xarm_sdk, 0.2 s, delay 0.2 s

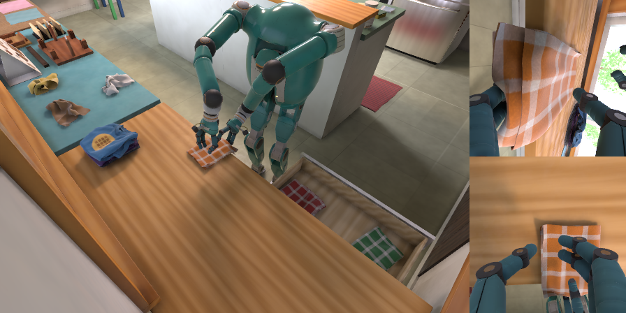R 612 -9 889, 25 -4 -97, -20 -98 -1, 29, tips 0 -24 146, 12 23 147, -12 22 147. L 488 -33 789, 88 -10 -47, 47 -6 88, 70, tips 0 45 146, 12 -42 147, -12 -42 147. Base. Camera 1222 575 1761, -54 -39 -74, -58 82 0
right.set_servo_cartesian([612.4, -9.0, 888.8, -179.3, -14.5, -11.8])
right.set_gripper_position(198)
right.move_thumb(0.0, -23.9, 145.7)
right.move_index(11.5, 22.9, 146.7)
right.move_middle(-11.5, 22.1, 146.9)
left.set_servo_cartesian([487.7, -33.1, 789.5, 118.0, -0.2, 83.2])
left.set_gripper_position(472)
left.move_thumb(0.0, 44.8, 145.8)
left.move_index(11.5, -42.4, 146.7)
left.move_middle(-11.5, -42.1, 146.7)
base.move(0.0, 0.0, 0.0)

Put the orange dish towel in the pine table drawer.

right.set_servo_cartesian([612.3, -9.0, 888.6, -179.3, -14.4, -11.8])
right.set_gripper_position(199)
right.move_thumb(0.0, -24.0, 145.7)
right.move_index(11.5, 22.3, 146.7)
right.move_middle(-11.5, 22.4, 146.9)
left.set_servo_cartesian([480.0, -32.0, 795.8, 117.9, -0.2, 83.2])
left.set_gripper_position(359)
left.move_thumb(0.0, 34.7, 145.8)
left.move_index(11.5, -34.3, 146.7)
left.move_middle(-11.5, -34.1, 146.8)
base.move(-0.1, 0.0, 0.0)
